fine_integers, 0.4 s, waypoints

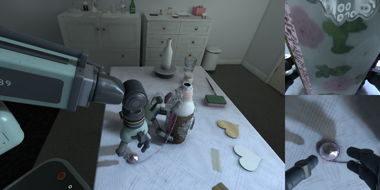R 371 -406 795, 2 -1 -100, 97 -25 2, 43, tips 0 -31 146, 12 30 147, -12 30 147. L 556 -455 792, 19 -90 -40, -98 -21 0, 88, tips 0 54 146, 12 -51 146, -12 -51 147. Camera 137 -611 1274, 63 49 -60, 64 -77 4
37133,-40556,79488,24677,19121,209,4324,0,-3068,14569,1152,2955,14664,-1152,2978,14698,55635,-45488,79164,16841,-13639,11063,8762,0,5359,14564,1151,-5084,14609,-1151,-5143,14657

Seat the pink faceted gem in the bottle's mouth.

36612,-40231,77200,24599,19232,219,4328,0,-3063,14590,1152,2948,14716,-1151,2998,14694,55639,-45483,79173,16845,-13590,11062,7252,0,4474,14650,1151,-4353,14591,-1151,-4288,14678
